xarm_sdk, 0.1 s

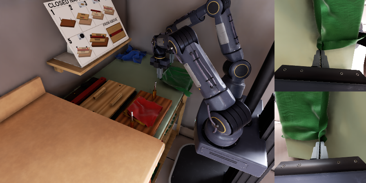R 453 -348 67, -8 -8 -99, 98 18 -9, 2. L 457 -122 67, -9 0 -100, -98 18 8, 2. Base. Camera 161 797 680, 35 -71 -61, -89 -45 1
right.set_servo_cartesian([453.3, -347.8, 66.9, -174.6, 3.4, 100.6])
right.set_gripper_position(17)
left.set_servo_cartesian([457.4, -122.0, 66.6, 175.2, -0.9, -100.3])
left.set_gripper_position(15)
base.move(0.0, 0.0, 0.0)

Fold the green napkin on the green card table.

right.set_servo_cartesian([482.9, -348.2, 58.8, -175.0, 3.5, 102.1])
right.set_gripper_position(6)
left.set_servo_cartesian([487.2, -121.6, 58.7, 175.6, -0.8, -101.8])
left.set_gripper_position(9)
